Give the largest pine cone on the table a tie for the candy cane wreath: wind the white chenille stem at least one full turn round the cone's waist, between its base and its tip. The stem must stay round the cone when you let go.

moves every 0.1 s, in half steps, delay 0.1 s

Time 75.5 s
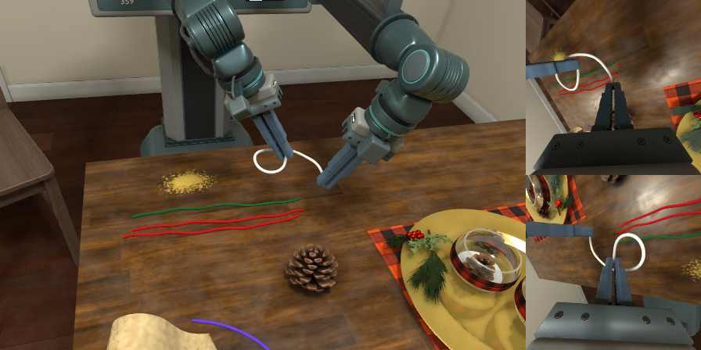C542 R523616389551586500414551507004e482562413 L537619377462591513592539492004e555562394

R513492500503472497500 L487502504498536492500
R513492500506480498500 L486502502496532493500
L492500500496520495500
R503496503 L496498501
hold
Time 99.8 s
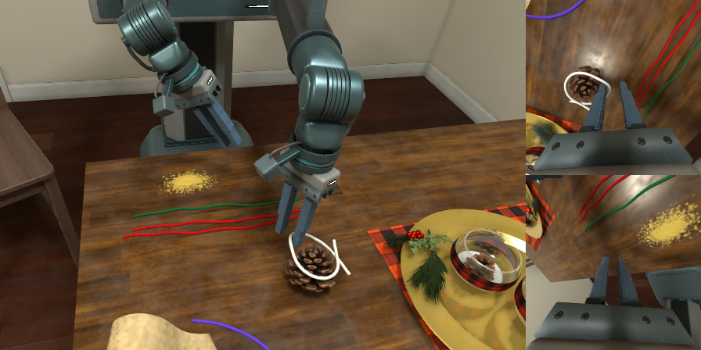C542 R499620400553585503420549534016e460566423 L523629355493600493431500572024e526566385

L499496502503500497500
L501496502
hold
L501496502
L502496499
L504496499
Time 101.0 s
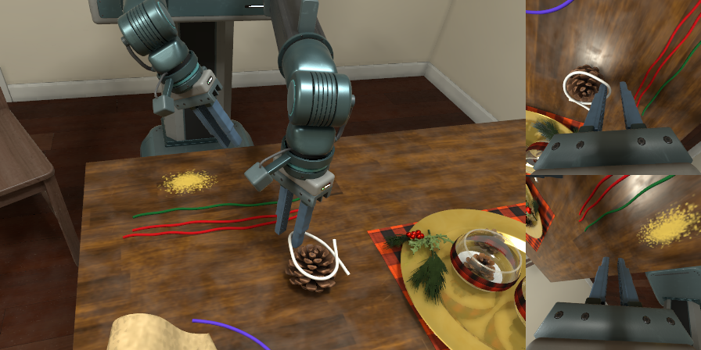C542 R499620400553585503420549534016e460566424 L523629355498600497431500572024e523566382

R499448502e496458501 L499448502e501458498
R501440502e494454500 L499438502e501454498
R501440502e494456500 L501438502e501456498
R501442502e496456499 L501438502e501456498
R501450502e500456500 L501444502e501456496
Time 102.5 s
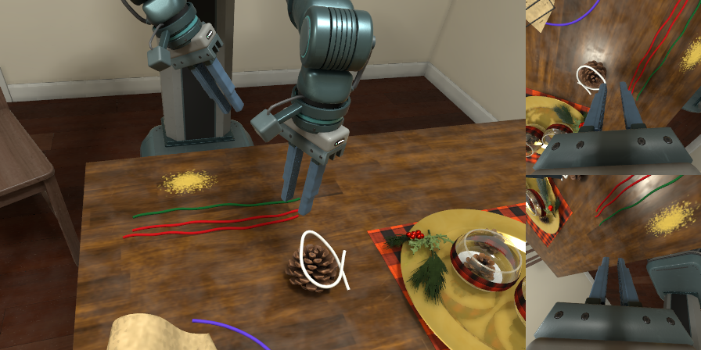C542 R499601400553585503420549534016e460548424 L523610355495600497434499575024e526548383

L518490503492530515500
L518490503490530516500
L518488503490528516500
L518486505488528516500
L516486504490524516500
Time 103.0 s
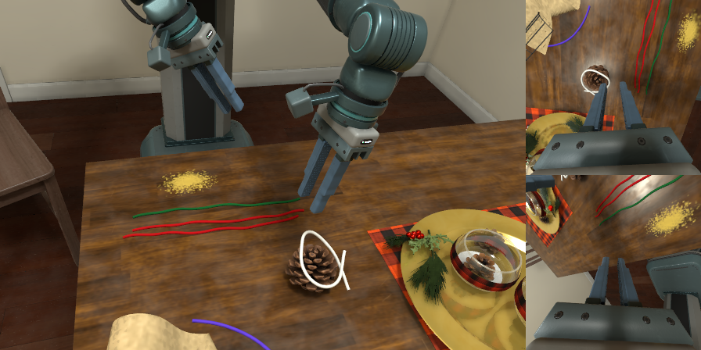C542 R499601400553585503420549534016e459548424 L528609356479597492457498590024e539548386

L509490503494512508500
hold
hold
L501496502500500500500
R501498502 L501498502
R501510502e500514500 L501508502e502514499
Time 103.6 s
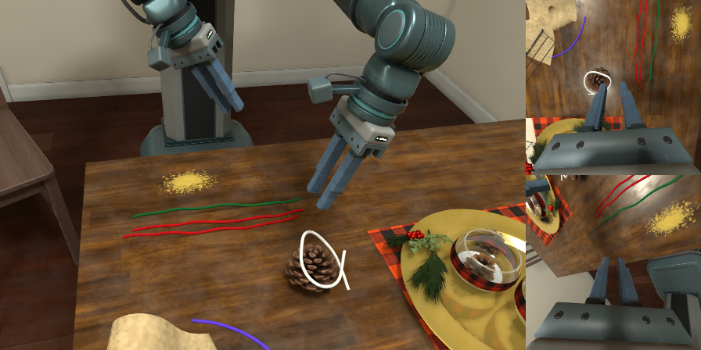C542 R499601400553585503420549534016e459548424 L531608356471595490468500595024e545548387

R500526500e500530500 L499526502e501530498
R500542500e502540499 L498540501e498540499
R499548502e504544501 L500548500e497544497
R499548502e502544501 L501548502e497544497
R501540502e498544501 L499540502e502544499
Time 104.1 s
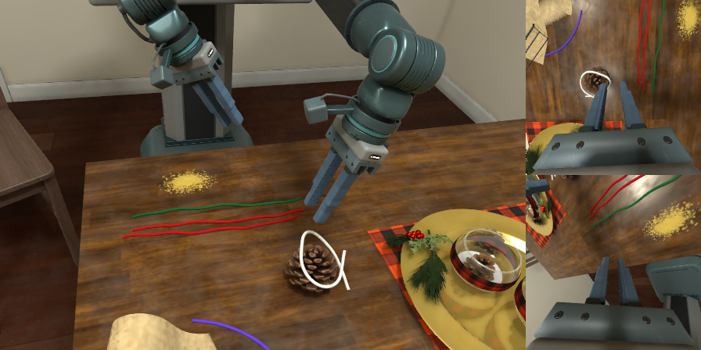C542 R499610400552585503419548534016e460556424 L531616356472595491468500595024e544556387

R501526502e496532499 L499526502e504532501
hold
hold
hold
hold
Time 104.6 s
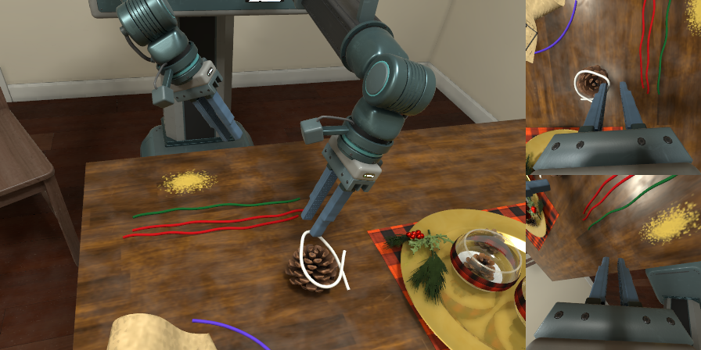C542 R499616400553585503420549534016e460562424 L530622356471595490468500595024e545562387

L499496496
L498494494499500502500
L497494497
hold
L498496501
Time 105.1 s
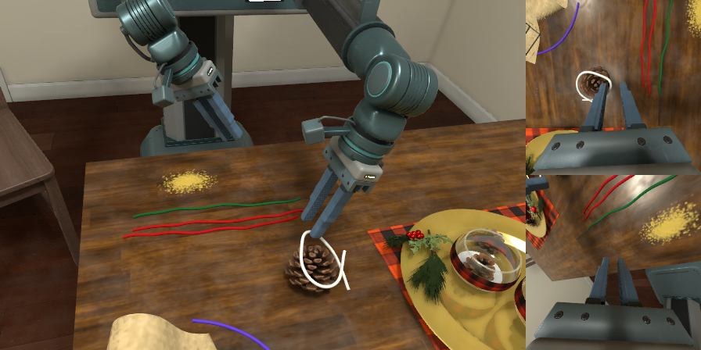C542 R499616400553585503420549534016e460562424 L530622355470595490468500595024e545562387

hold
L501498502
R498504501e500510500 L501504502e499510498
R498516501e500520500 L501516502e500520500
R501520502e500524500 L501520502e499524498
R501510502e500514500 L501510502e499514498
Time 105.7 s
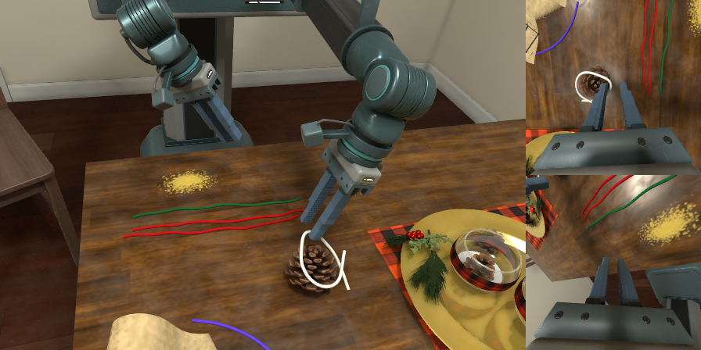C542 R499618400553585503420549534016e459564424 L530624355470595490468500595024e545564387

hold
hold
L493496504499490498500
L487498506501478496500
L485498507501474496500
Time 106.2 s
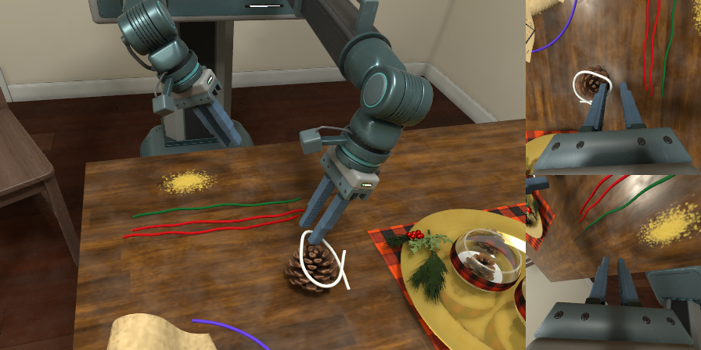C542 R499620400553585503420549534016e459566424 L530626355471595489465500594024e544566387

L486498502501474498500
L484498501501474498500
L485498498501474496500
L485500500503474495500
L485500498503476497500
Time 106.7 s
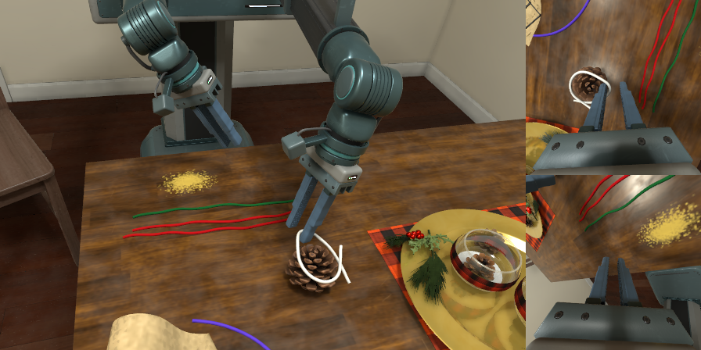C542 R499619400553585503420549534016e459566424 L526627356478596484443500582024e537566391

L484500496505478496500
L487500498505478496500
L489500497506480494500
L488502495508482491500
L488502495511484488500
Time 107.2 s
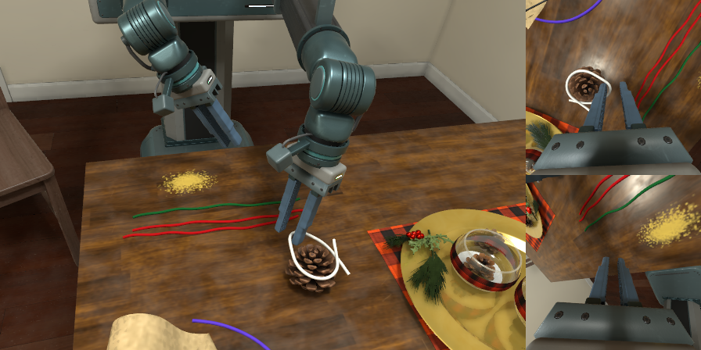C542 R499619400553585503420549534016e459566424 L522628355485598485427500568024e529566390

L491502497513486488500
L493502496517486487500
L493500498519488486500
L496498499514494490500
hold
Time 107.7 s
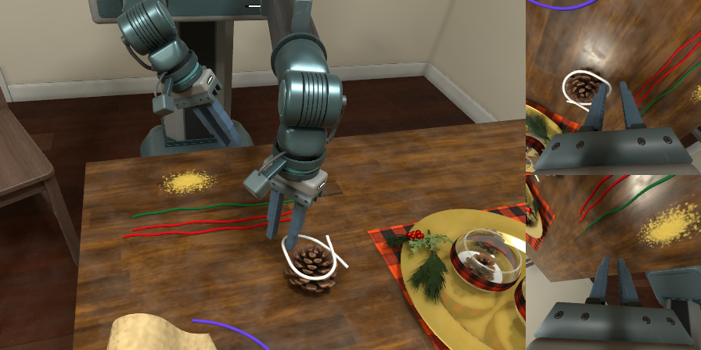C542 R499620400553585503420549534016e459566424 L519629353499600498418500557024e520566380

hold
L501496502
hold
L504496499494500494500
L506494498490500486500
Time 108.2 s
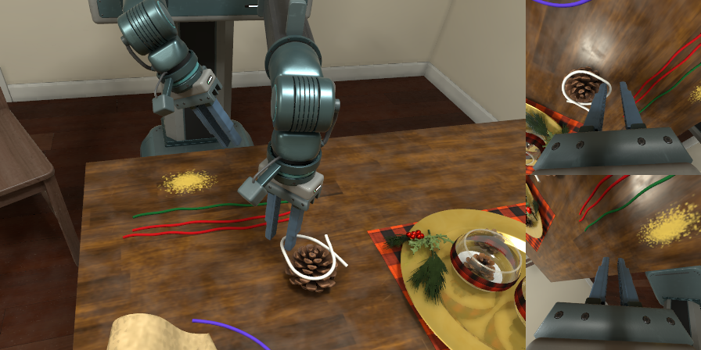C542 R499620400553585503420549534016e459566424 L519629353501600499418501557024e519566379

L504492499489500485500
L506492498489500485500
L506490498488500483500
L504488499488500483500
L502486499489500485500
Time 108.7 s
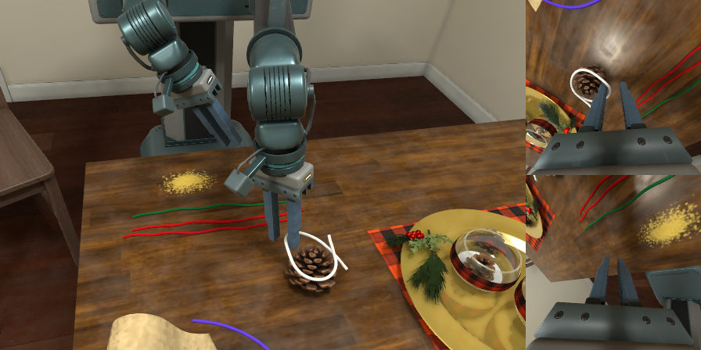C542 R499619400553585503420549534016e459566424 L521628352516598489419520556024e512566384

L504486499489500485500
L502490499493500490500
hold
L501496502
hold
R501498502
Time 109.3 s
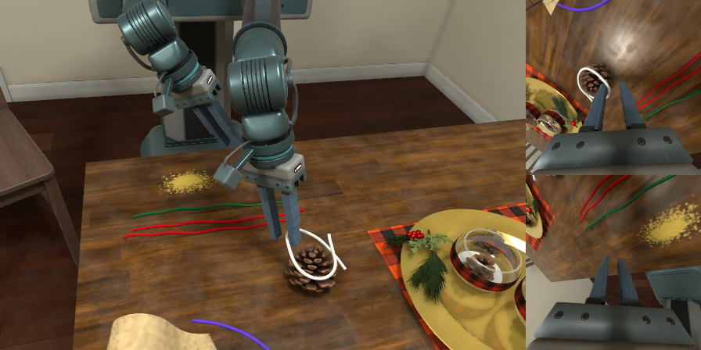C542 R499619400553585503420549534016e459566424 L521626352524595483421530554024e507566388

R501504502e500508500 L499504502e500508500
R501512502e500516500 L499512502e500516500
R501514502e498518501 L501514502e499518498
hold
hold
hold
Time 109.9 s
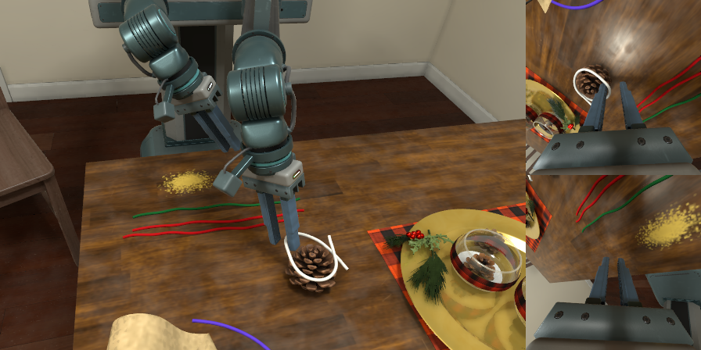C542 R499622400553585503420549534016e460569424 L521629352524595483421530554024e507569388

hold
R498498499500502500500
R493500490501510502500
R487502479502520506500
R484504474502524506500
R483504472502524506500
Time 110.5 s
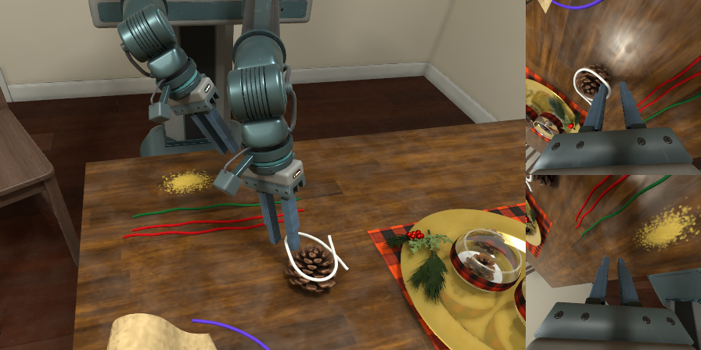C542 R497623398551586500422547541016e459569423 L521629352524595483421530554024e507569388

R483504472502526506500
R484502474502524506500
R490500486501514504500
R496498495
hold
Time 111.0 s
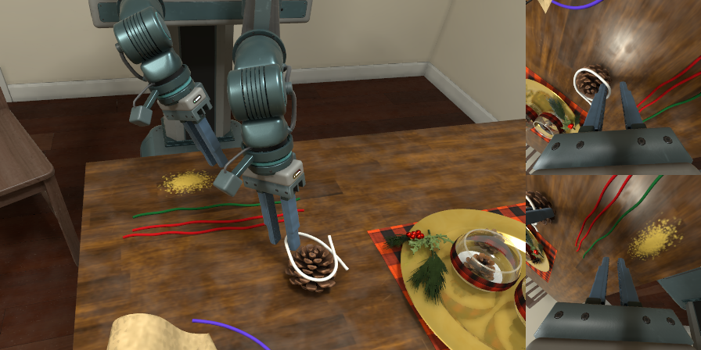C542 R493624391546588492429542557016e458569421 L521629352524595483421530554024e507569388

R501496502
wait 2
L502494499499500498500
hold
L502494499498500499500
hold
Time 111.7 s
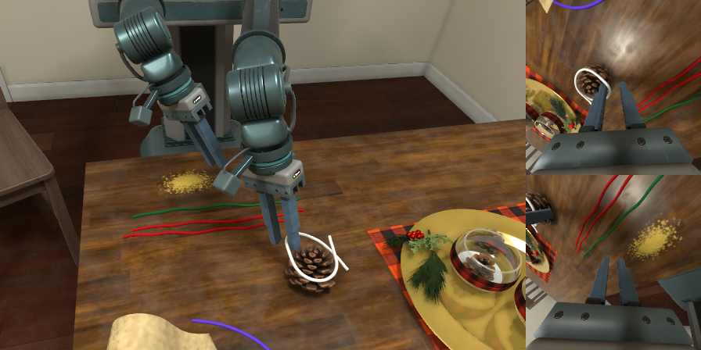C542 R493625391546588492429542557016e459569421 L521629351525595483422531554024e507569388

hold
hold
L502494501503510495500
L504492501505522490500
L502492501505526490500
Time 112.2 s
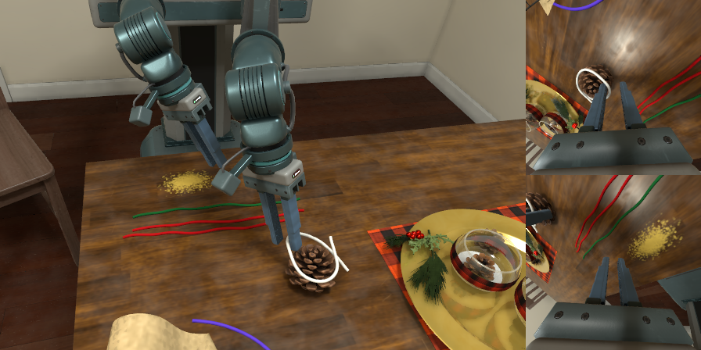C542 R493625391546588492429542557016e459569421 L522628351527595482426532558024e507569388

L503492503505526490500
L505492503505526490500
L504494501506524492500
L502494501503516495500
L502496501
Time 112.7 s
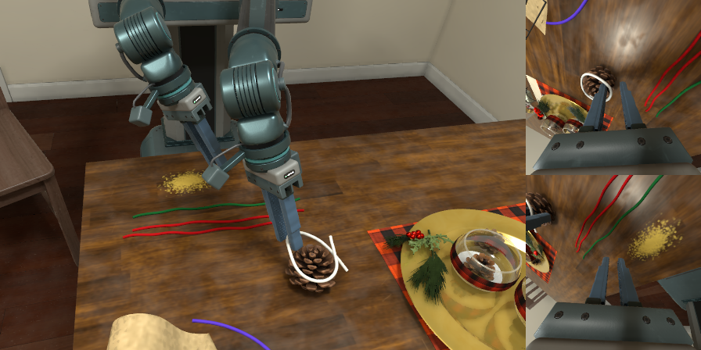C542 R493625391546588492429542557016e459569421 L523628351530593480444534576024e506569389

L501496502500500500500
hold
hold
L501496504500504500500
L502496506500508500500
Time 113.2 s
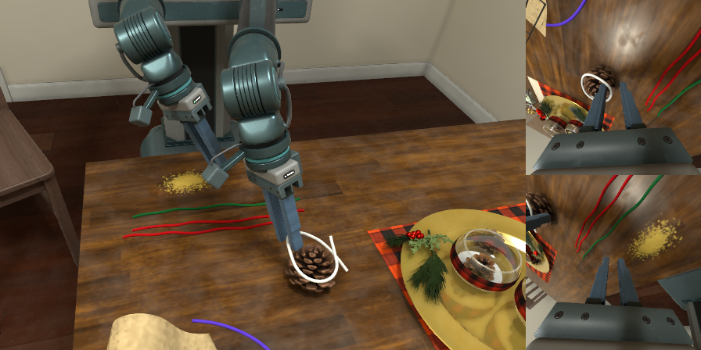C542 R493625391546588492429542557016e459569421 L523627351530593480445534576024e506569389

L502496506500510500500
L502496506500510500500
L501496504498510501500
L501496504498510501500
L502496506500508500500
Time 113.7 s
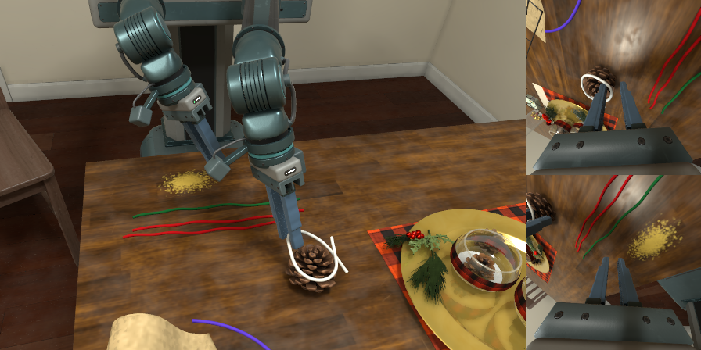C542 R493625391546588492429542557016e459569421 L524627352528593477453535581024e507569392

L502496506500508500500
L501496504500510500500
L501496504500510500500
L501496504500510500500
L504496505500510500500
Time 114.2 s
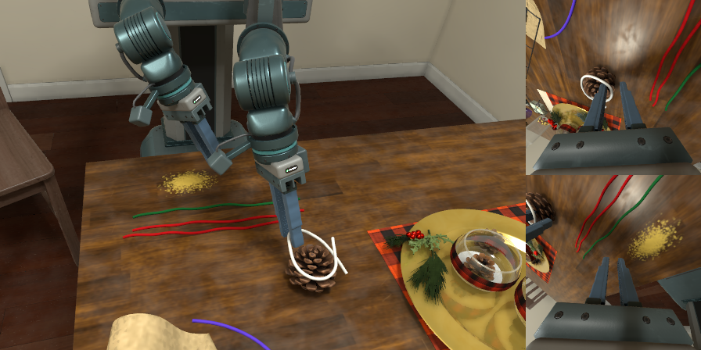C542 R493625391546588492429542557016e459569421 L524627353526593475460534585024e509569394

L504496505500510500500
L504496505500510500500
L504496505500510500500
L503496503498508501500
hold
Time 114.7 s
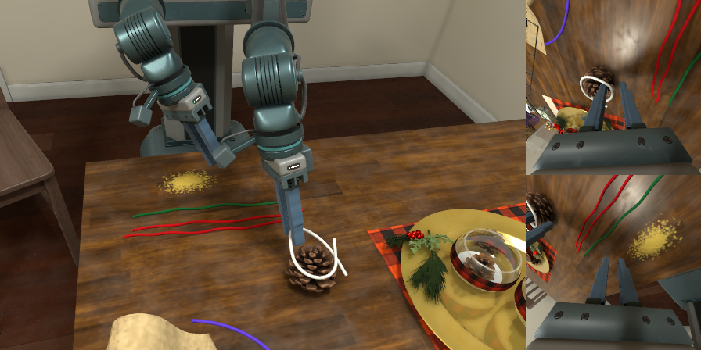C542 R493624391546588492429542557016e459569421 L525628354523593472468534588024e511569397

L501496502500502500500
hold
hold
L501496502501502498500
L502496501501504498500
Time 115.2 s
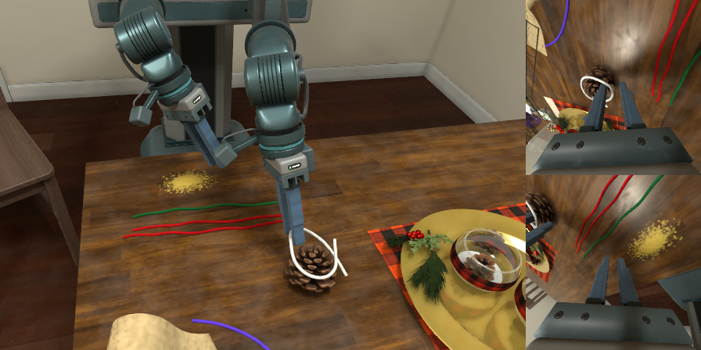C542 R493624391546588492429542557016e459569421 L525627354523593472470534589024e511569397

L504496501501504498500
L505496503503504495500
L502494501503502495500
L502494499500500494500
L504492501500500494500
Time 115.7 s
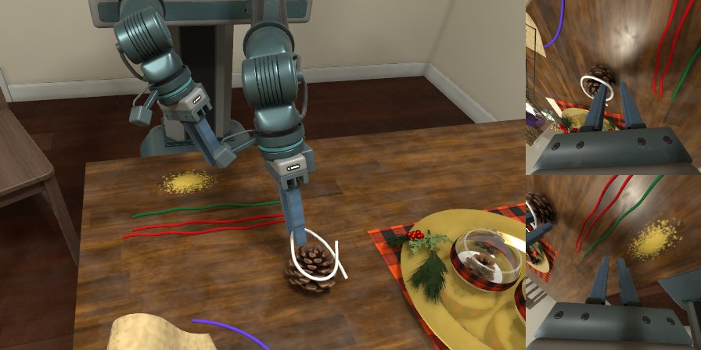C542 R493625391546588492429542557016e459569421 L526627354526593473474534590024e511569396

L502494501500500494500
L502494501500500494500
L501492502500500494500
L501492502500502494500
L501492502500502494500
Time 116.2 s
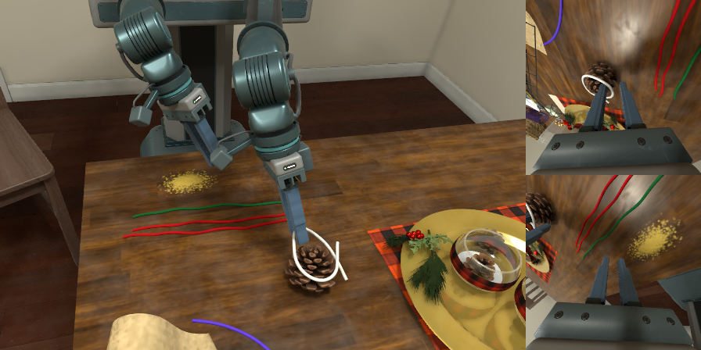C542 R493625391546588492429542557016e459569421 L527626354531591473476535591024e509569396

L500492500500500494500
L500492500500500494500
L502492501500500494500
L502492501500500494500
L501494502
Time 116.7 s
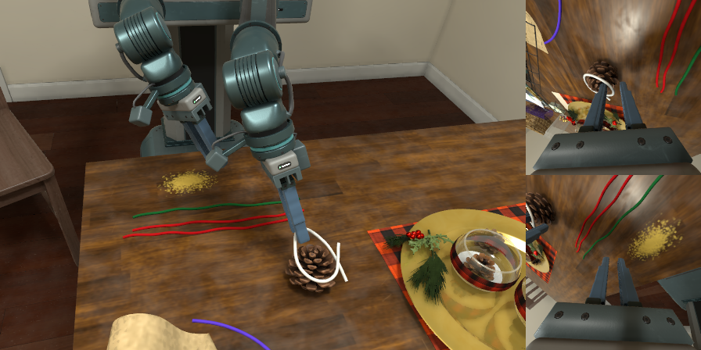C542 R493625391546588492429542557016e459569421 L527625353536589474478536591024e506569396

hold
L501496502500500500500
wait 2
L499498502499496502500
L495500506499494504500
L495500506499492504500
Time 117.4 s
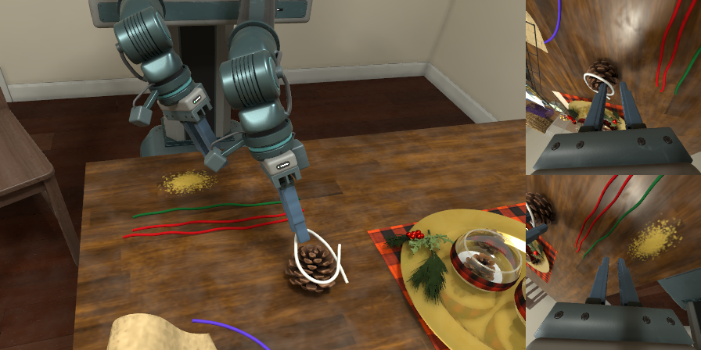C542 R493624391546588492429542557016e459569421 L527625354537589474478536591024e505569395

L495500504499492504500
L497500503498492507500
L497500505498494507500
L497500505500494506500
L497500503500492506500
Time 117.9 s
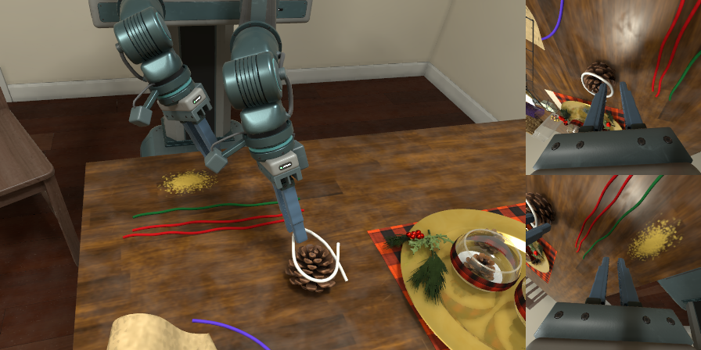C542 R493625391546588492429542557016e459569421 L526626354534591476470535589024e506569395

L497500503500492506500
L497500503500492506500
L497500503502494506500
L497500503502494506500
L497500503500494506500
